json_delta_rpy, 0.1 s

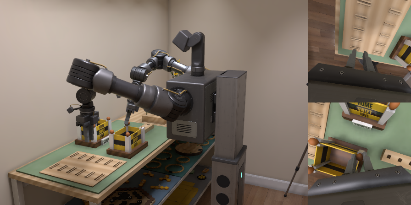R 504 -77 147, 27 15 -95, 50 -87 0, 21. L 454 325 191, 0 0 -100, 0 -100 0, 21. Base. Camera -464 1445 727, 44 -86 -25, -89 -45 -2

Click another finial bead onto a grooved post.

{"right": {"position": {"x": 0.0, "y": 0.2, "z": -3.7}, "grip": 0.00}}
